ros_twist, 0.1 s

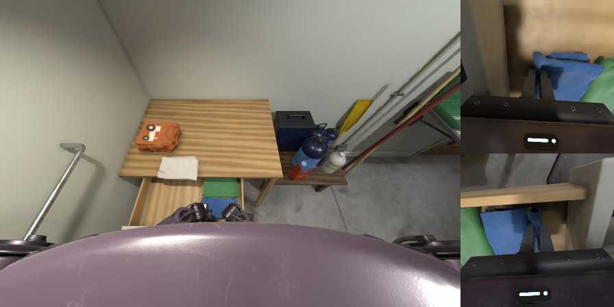R 268 -6 355, 10 -1 -100, -100 0 -10, 8. L 268 134 355, 10 -1 -100, 100 -1 10, 7. Base. Head 0 58. Camera 122 1 1235, 53 0 -85, 0 -100 0

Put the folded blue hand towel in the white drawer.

right_twist: {linear: {x: -0.008, y: 0.005, z: -0.013}, angular: {x: 0.00, y: 0.00, z: 0.00}}
right_gripper: {position: 0.000}
left_twist: {linear: {x: 0.000, y: 0.000, z: 0.000}, angular: {x: 0.00, y: 0.00, z: 0.00}}
left_gripper: {position: 0.000}
cmd_vel: {linear: {x: 0.000, y: 0.000}, angular: {z: 0.00}}
head: {pan: 0.00, tilt: 0.00}
